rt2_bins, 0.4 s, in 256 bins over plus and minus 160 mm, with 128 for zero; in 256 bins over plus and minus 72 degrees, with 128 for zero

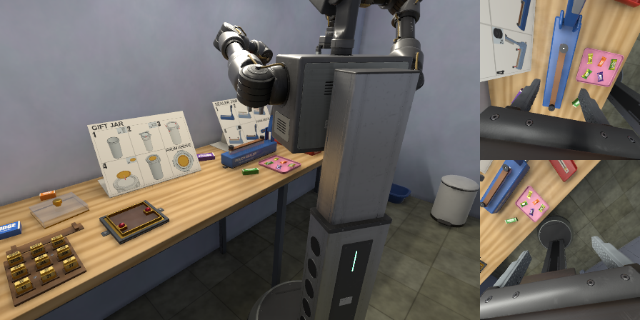R 353 -156 476, 0 0 -100, 0 -100 0, 110. L 597 91 251, 0 0 -100, -88 -48 0, 70. Base. Camera -726 508 563, 89 -23 -39, -24 -97 1

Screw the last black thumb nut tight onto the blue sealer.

1 128 128 128 128 128 128 0 128 128 128 128 128 128 93 128 128 128
